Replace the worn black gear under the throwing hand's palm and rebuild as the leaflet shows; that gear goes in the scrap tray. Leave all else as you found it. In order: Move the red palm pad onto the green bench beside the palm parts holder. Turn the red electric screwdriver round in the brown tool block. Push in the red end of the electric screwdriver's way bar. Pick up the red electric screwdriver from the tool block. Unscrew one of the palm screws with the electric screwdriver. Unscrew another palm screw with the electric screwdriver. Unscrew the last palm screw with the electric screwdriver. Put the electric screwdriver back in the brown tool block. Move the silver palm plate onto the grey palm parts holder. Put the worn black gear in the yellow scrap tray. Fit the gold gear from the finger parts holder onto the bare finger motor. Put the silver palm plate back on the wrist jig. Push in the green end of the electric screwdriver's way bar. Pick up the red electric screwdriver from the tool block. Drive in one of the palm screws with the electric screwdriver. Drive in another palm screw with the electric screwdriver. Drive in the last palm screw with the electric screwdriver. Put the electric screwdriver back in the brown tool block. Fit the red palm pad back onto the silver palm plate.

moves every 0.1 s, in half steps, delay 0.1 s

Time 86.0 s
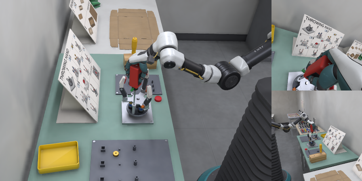C541 R511688485495600498411497546035t519522624i520573626m504572625r488568621l473568609e605679483

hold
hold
R503506498
R503484498
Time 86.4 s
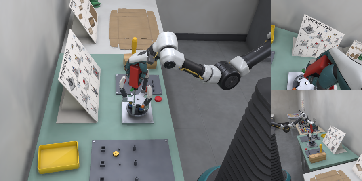C541 R512688485496600498411497546035t519522624i520573626m504572625r488568621l473568609e605679483

R502472499
R506466501
R521470515
R538482532
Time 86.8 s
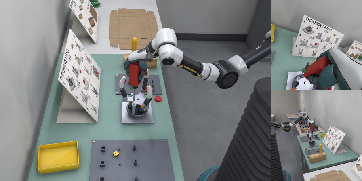C541 R511685486497600498411499546035t519522624i520573626m504572625r488568621l473568609e604678482

R557494545
R569500544
R568502532
R553500518
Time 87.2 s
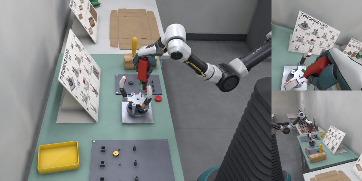C541 R522685494497600498411498546035t519522624i520573626m504572625r488568621l473568609e607685486

R531496505
hold
hold
hold
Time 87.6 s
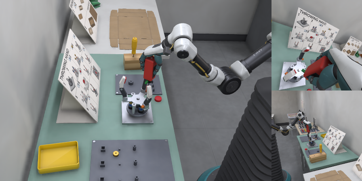C541 R527685495497600498411498546035t519522624i520573626m504572625r488568621l473568609e611689487

hold
R504498499
R504502499
R503506500
R503506500
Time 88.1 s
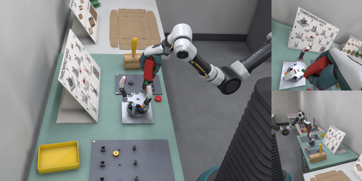C541 R527686495497600498411498546035t519522624i520573626m504572625r488568621l473568609e611690487

R503506500
R503506500
R502508499
R503510498
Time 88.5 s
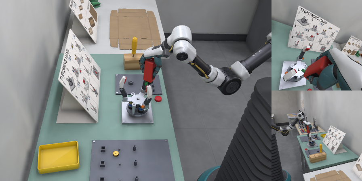C541 R527688496497600498411498546035t519522624i520573626m504572625r488568621l473568609e612690487

R503520498
R503528498
R503530498
hold
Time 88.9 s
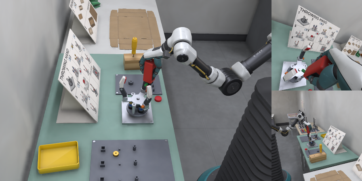C541 R527689496495600498411497546035t519522624i520573626m504572625r488568621l473568609e613692488

R502528499
hold
hold
hold
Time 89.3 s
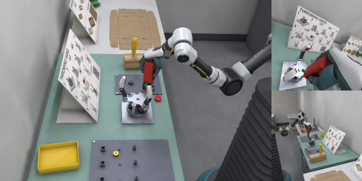C541 R527689496495600498411497546035t519522624i520573626m504572625r488568621l473568609e613692488

hold
hold
hold
hold
